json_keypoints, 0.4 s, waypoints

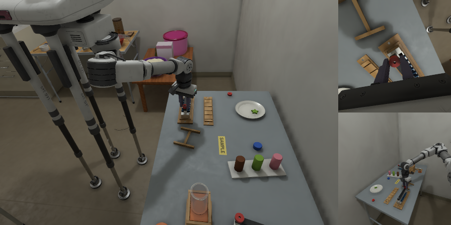R 608 8 95, -1 0 -100, -99 16 1, 26. Base. Camera 853 -749 736, -31 69 -65, 94 34 -9
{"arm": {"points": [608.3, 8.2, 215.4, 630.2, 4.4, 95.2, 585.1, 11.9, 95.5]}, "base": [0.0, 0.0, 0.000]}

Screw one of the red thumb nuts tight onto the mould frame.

{"arm": {"points": [608.7, 8.7, 215.4, 637.8, 3.1, 95.2, 577.9, 13.3, 95.7]}, "base": [-0.1, -0.1, 0.000]}
